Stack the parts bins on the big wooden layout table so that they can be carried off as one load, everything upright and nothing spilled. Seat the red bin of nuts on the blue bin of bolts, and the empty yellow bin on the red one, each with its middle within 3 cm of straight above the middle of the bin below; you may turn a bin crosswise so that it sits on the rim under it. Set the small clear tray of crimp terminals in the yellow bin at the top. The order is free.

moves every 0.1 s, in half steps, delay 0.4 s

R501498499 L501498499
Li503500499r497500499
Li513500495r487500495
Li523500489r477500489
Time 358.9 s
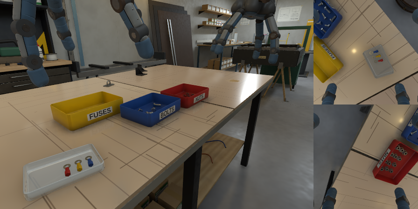C522 R569515405483599501446490583195t500390679i609500679m500609679r391500679e665465346 L473506332520594527577501437195t500610679i610500679m500390679r390500679e481446211

Li529500483r471500483
Li523500484r477500484
Li514500489r486500489
Li508500494r492500494
hold
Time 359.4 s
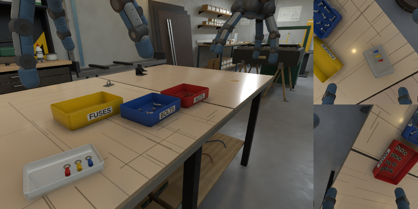C522 R569515405483599501446490583195t500390679i609500679m500609679r391500679e665465346 L473506332520594527577501437195t500610679i635500666m500390679r365500666e481446211

hold
Ri503500499r497500499
Ri513500494r487500494
Ri523500489r477500489
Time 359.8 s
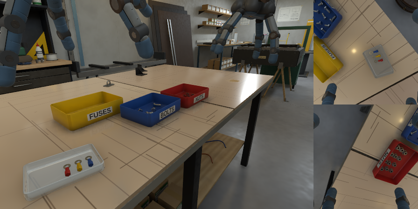C522 R569515405483599501446490583195t500390679i609500679m500609679r391500679e665465346 L473506332520594527577501437195t500610679i645500658m500390679r354500657e481446211

Ri526500486r474500486
Ri522500486r478500486
Ri516500488r484500488
hold
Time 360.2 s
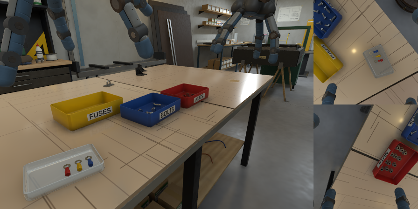C522 R569515405483599501446490583195t500390679i625500672m500609679r375500672e665465346 L473506332520594527577501437195t500610679i646500658m500390679r355500659e481446211

hold
hold
Re489506491
Re477512475
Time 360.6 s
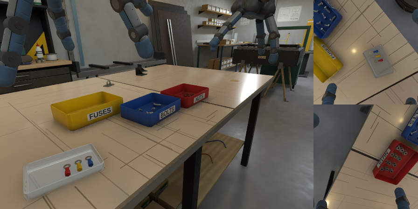C522 R569515405483599501446490583195t500390679i644500659m500609679r356500659e665465346 L473506332520594527577501437195t500610679i646500658m500390679r355500659e481446211

Re468516467
Re466516466
R501500499e465514469
Re465512472
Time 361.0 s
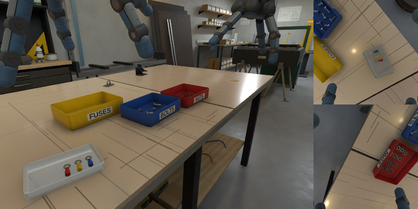C522 R569515406483599501446490583195t500390679i646500658m500609679r354500658e663467343 L473506332520594527577501437195t500610679i646500658m500390679r355500659e481446211

Re467512474
Re470510477
Re469508479
Re471508481
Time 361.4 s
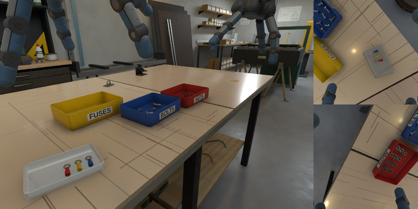C522 R569516405483599501446490583195t500390679i646500658m500609679r354500658e657469337 L473506332520594527577501437195t500610679i646500658m500390679r355500659e481446211

Re472508482
Re474506484
Re474504484
R501498499
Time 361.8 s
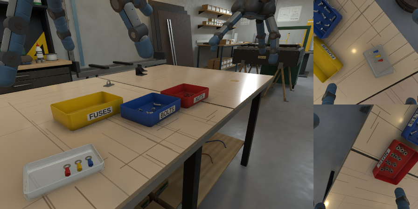C522 R569516405483599501446490583195t500390679i646500658m500609679r354500658e651471332 L473506332520594527577501437195t500610679i646500658m500390679r355500659e481446211

hold
hold
hold
R494506508499498501500t500504500m500497500
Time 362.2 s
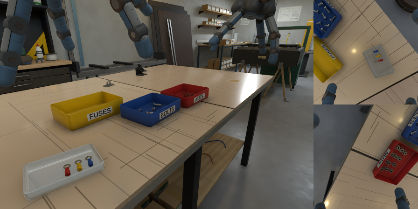C522 R569515405483599501446490584195t500390679i646500658m500609679r354500658e648472329 L473506332520594527577501437195t500610679i646500658m500390679r355500659e481446211

R484514521499496501500t500509500m500491500
R471526539497494503500t500512500m500488500
R459538553497492503500t500502501m500496501
R453544561497490503500t500510502i497500503m500484503r503500503
R450544564497488503500t500499500i500500499m500498500r500500499
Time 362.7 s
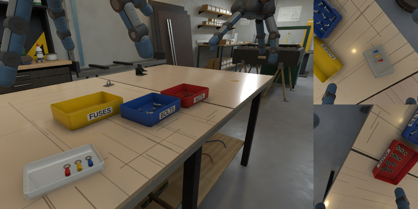C522 R567517408483599500445491583192t500395679i646500658m500606679r354500658e644472329 L473506332520594527577501437195t500610679i646500658m500390679r355500659e481446211

R450544564497488503500t500501499
R450546564497490503500t500499498i502500498r498500498
R450546564496490501500t500508501i499500501m500489501r501500501
R450544564497490503500t500501499i501500500m500501499r499500500
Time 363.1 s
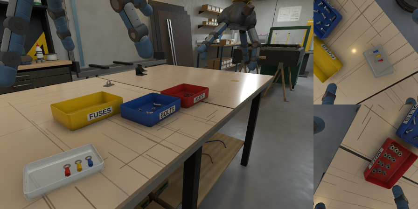C522 R558525419481598495439492579172t500403681i645500659m500594681r355500659e620472333 L473506332520594527577501437195t500610679i646500658m500390679r355500659e481446211

R451544565499490501500
R454546565499490501500t500497499
R454542562499490501500t500499500
R460536554499492501500
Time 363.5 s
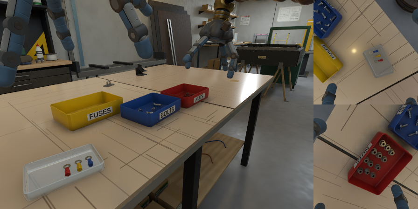C522 R545537434479597488432494573164t500407680i645500658m500590680r355500658e596466345 L473506332520594527577502437195t500610679i646500658m500390679r355500659e482446211

R471524539499494501500
R484514524
R495504510503498500500
hold
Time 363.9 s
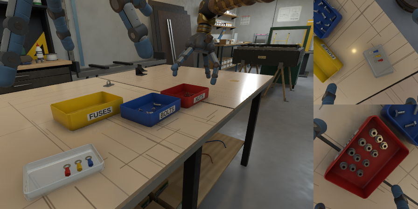C522 R536546446479596483427496568174t500403679i646500658m500596679r354500658e583454363 L473506332520594527578502437195t500610679i646500658m500390679r355500659e482446211

hold
R501500499
hold
hold
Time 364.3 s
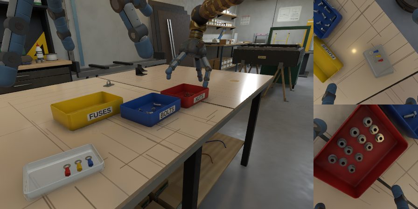C522 R532549451479596482425496566174t500403679i646500658m500597679r354500658e581451369 L473506332520594527577501437195t500610679i646500658m500390679r355500659e482446211

R501496499
Re496502504 Le496504504
hold
Re494512503 Le491510505
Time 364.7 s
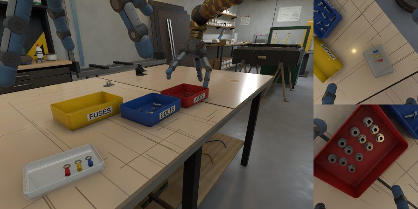C522 R532549451479596482425496566174t500403679i646500658m500597679r354500658e581451369 L473506332520594527577501437195t500610679i646500658m500390679r355500659e482446211

Re496516501 L501496499e491514505
Re496522501 Le490518507
Re496522501 Le489516505
Re494526500 Le489520505
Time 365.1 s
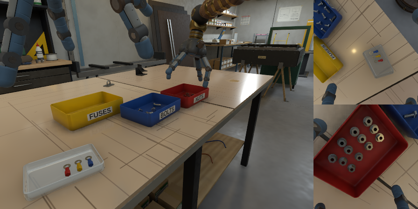C522 R532549451479596483425495566174t500403679i646500658m500597679r354500658e581453368 L473506332520594527578501437195t500610679i646500658m500390679r355500659e481448211

Re494528500 Le487522507
Re494530500 Le484522507
Re493532501 Le484524507
Re493534501 Le483526508
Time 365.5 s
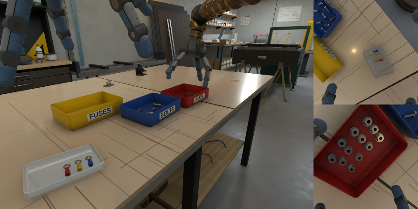C522 R532549451479596483425495566174t500403679i646500658m500597679r354500658e580459366 L473506332520594527578502437195t500610679i646500658m500390679r355500659e479452211

Re491536503 Le483528508
Re491536503 Le483528508
Re491534503 Le483528508
Re490534504 Le484526509
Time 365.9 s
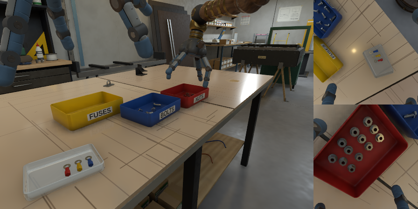C522 R532549451479596483425495566174t500403679i646500658m500597679r354500658e580468364 L473506332520594527578502437195t500610679i646500658m500390679r355500659e477457211

Re491532505 Le483526511
Re491532505 Le483526511
Re490532507 Le483524511
Re490532507 Le483524511
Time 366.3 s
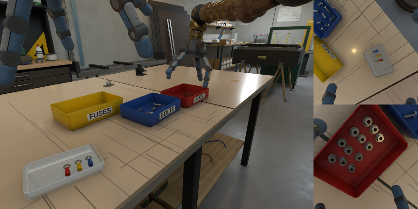C522 R532549451479596483425495566174t500403679i646500658m500597679r354500658e579477363 L473505332520594527578502437195t500610679i646500658m500390679r355500659e474464212

Re490532507 Le483524511
Re490532507 Le483524511
R503498500e488530508 Le483522511
Re488530508 Le483522511
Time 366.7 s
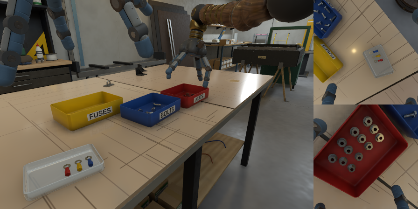C522 R532549451479596483425495566174t500403679i646500658m500597679r354500658e577485363 L473505332520594527578502437195t500610679i646500658m500390679r355500659e470470214

Re488530508 Le483522511
Re488530508 Le481522512
Re488530508 Le481520512
R501500499e490526510 Le483520511
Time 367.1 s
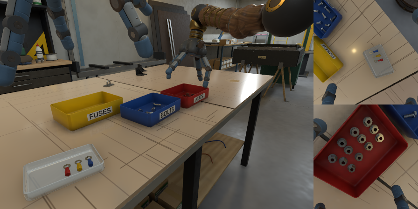C522 R532549451479596483425495566174t500403679i646500658m500597679r354500658e576493363 L473505332520594527578501437195t500610679i646500658m500390679r355500659e467475215

Re491520508 L503500500e487516510
Re491514508 Le490512507
Re493510507 Le493508507
Re496508507 Le494508505
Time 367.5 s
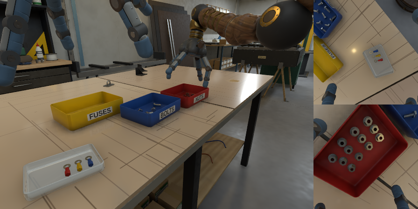C522 R532549451479596483425495566174t500403679i646500658m500597679r354500658e574500364 L473505332520594527578502437195t500610679i646500658m500390679r355500659e463480217

hold
hold
Re496500504 Le496502504
hold
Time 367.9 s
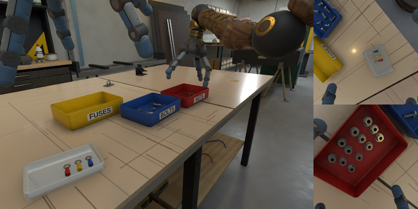C522 R532549451479596483425495566174t500403679i646500658m500597679r354500658e573504364 L473505332520594527577502437195t500610679i646500658m500390679r355500659e462482218

hold
hold
hold
R503510500
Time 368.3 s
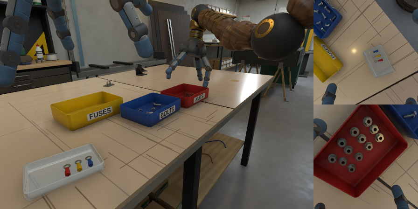C522 R532549451479596482425495566174t500403679i646500658m500597679r354500658e573504365 L473506332520594527577501437195t500610679i646500658m500390679r355500659e461483218

R504524499
R504536499
R503542500
R503542500
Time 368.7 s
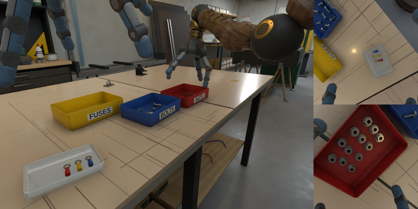C522 R532549451479596482425495566174t500403679i646500658m500597679r354500658e573504365 L473506332520594527577501437195t500610679i646500658m500390679r355500659e461483218

R503536497
R503524497
R501514499
R501506499
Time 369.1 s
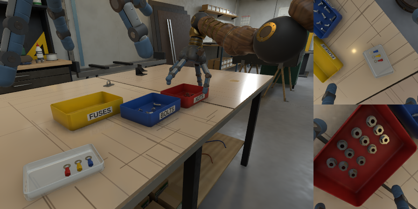C522 R533558451479596482425496566174t500403679i646500658m500597679r354500658e575506364 L473506332520594527577501437195t500610679i646500658m500390679r355500659e461483218

hold
hold
hold
hold
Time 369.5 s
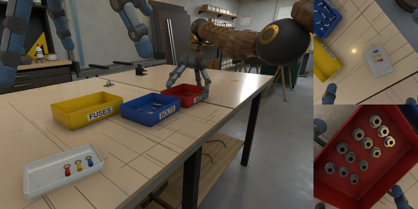C522 R533562451479596482425496566174t500403679i646500658m500597679r354500658e576507363 L473506332520594527577501437195t500610679i646500658m500390679r355500659e461483218

hold
R504498499
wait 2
R501498499
hold
Rt500507500m500494500
Rt500513500m500489500
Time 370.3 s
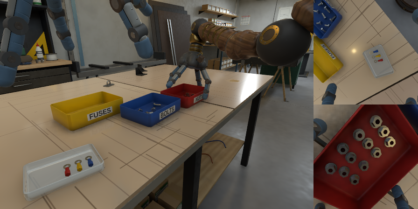C522 R533562451479596482425495566174t500403679i646500658m500597679r354500658e576507363 L473506332520594527577501437195t500610679i646500658m500390679r355500659e461483218

Rt500512500m500488500
R503498500500502500500m500488500
Rt500503500m500488500
Rt500503500m499500500
Rt500498500m500494500
Rt500509501i497500503m500479500r503500503
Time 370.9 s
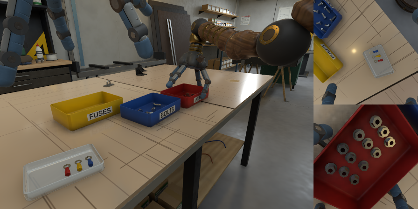C522 R533562451479596483425496566150t500416679i646500658m500585679r354500658e576507363 L473506332520594527577501437195t500610679i646500658m500390679r355500659e461483218

Rt500520500i493500506m500462496r507500506
R501500499t500526499i491500508m500460495r509500508
Rt500531497i492500507m501458492r508500507
Rt500533497i492500506r508500506
Rt500532497i492500506m501458492r508500506
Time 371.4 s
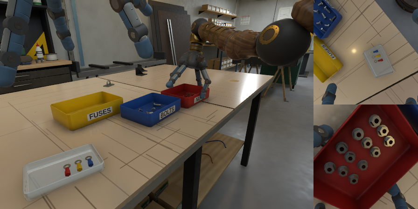C522 R533562451479596482425496566145t500415679i645500659m500580679r355500659e576507363 L473506332520594527577501437195t500610679i646500658m500390679r355500659e461483218

R503494500t500531497i494500504r506500504 Lt500494500m500506500
R504486502t500530497i494500504r506500504 Lt500489500m500511500
R507474504501504501500i497500502r503500502 Lt500488500m500512500
R508462506501514501500i497500502r503500502 Lt500495501i498500501m500508502r500500499
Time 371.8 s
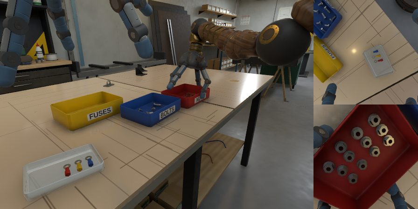C522 R533562451479596482425496567143t500416679i633500668m500579679r367500668e576507363 L473506332520594527577501437195t500610679i646500658m500390679r355500659e461483218

R508448503499524501500 Lt500504500i501500500m500501500r499500499
R507440499499532501500 Lt500501500m500501500
R497440491500536500500t500529498m500459493 Lt500499499
R486444480499536499500e472492474 Lt500496500m500499500
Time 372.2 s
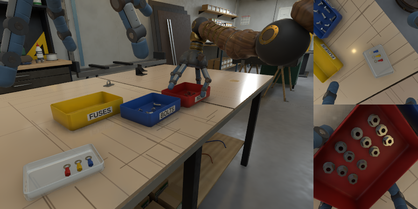C522 R534559451478596483427495569143t500416679i629500671m500579679r371500671e576507363 L473506332520594527577501437177t500598679i646500658m500402679r355500659e461483218

R478452468499536499500 Lt500489502i496500504m500516502r500500499
R470464460500536500500 Lt500498500i500500501m500500499r498500498
R465476454500536500500 Lt500495501i498500502m500508501r498500498
R463484452499536501500 Lt500504498i501500499m500492498r497500497
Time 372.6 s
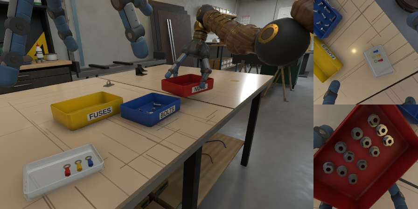C522 R534547451474596489447495585143t500416679i627500672m500579679r373500672e572506359 L473506332520594527577501437176t500599679i646500657m500403679r357500660e461483218

R463490452497536500500 Lt500503499r495500496
R463494452499534499500 Li503500497
R462496451500534500500e489502447
R462498451499534501500 Lr496500496
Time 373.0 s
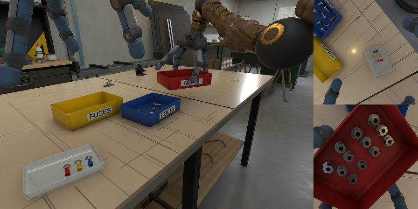C522 R526540442472596497473495596143t500416679i627500672m499579679r373500672e569508347 L473506332521594527577501437164t500593680i644500659m500409680r358500662e461483218

R459498451499534501500
R460500452499536499500 Lr497500497
R462502451499536499500 Lr496500496
R463502452500536500500
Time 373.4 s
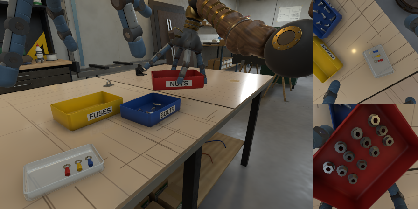C522 R517540432472596505500495600143t500416679i627500672m499579679r373500672e568510335 L473506332521594527577501437173t500597679i644500660m500404679r356500660e461482218

R463502452500536500500
R460502452499536501500 Lr497500497
R463504455499532501500m502459493e487488457
R469506461500528500500e488488461
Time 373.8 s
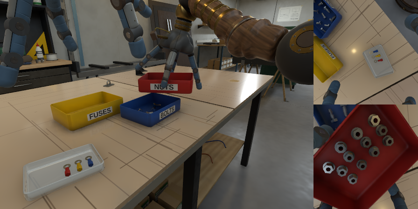C522 R507541420476596512532496595143t500416679i627500672m499579679r373500672e568510324 L473506332521594527577501437174t500597679i643500660m500404679r357500660e461482218

R478508471500524500500
R488506481500516500500 Lr497500497
R496504490
R500500497
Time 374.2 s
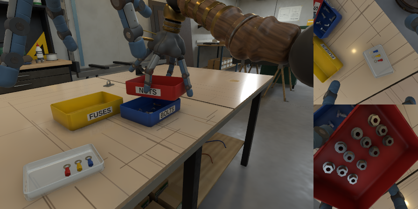C522 R498542411479596518555496584143t500416679i627500672m500579679r373500672e566508315 L473506332521594527577501437174t500597679i643500660m500404679r358500661e461482218

R503496500499500501500 Lr497500497
hold
R503496500501500501500 Lr497500497
Lr497500497
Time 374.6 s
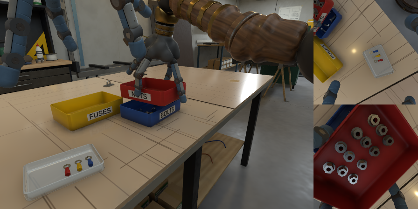C522 R496544408481596520561496579143t500416679i627500672m501579679r373500672e566508313 L473506332521594527577501437174t500597679i643500660m500404679r359500662e461482218

Lr497500497
Lr497500497
hold
L506498500
